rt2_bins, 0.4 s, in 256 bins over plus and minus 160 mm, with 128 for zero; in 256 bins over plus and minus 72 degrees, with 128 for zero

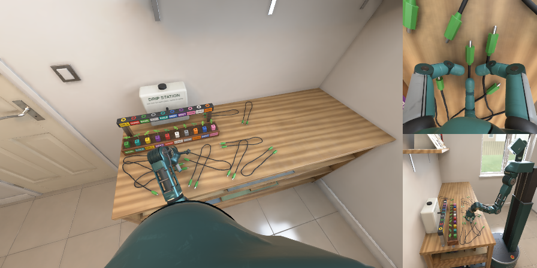R 477 49 1, 0 -1 -100, -86 50 0, 22, tips 0 -20 137, 17 10 136, -16 9 136. Base. Camera 104 -18 708, 62 -15 -77, -24 -97 0

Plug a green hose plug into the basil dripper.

0 128 118 137 128 128 128 209 128 128 128 129 128 128 128 129 128 128 128 128
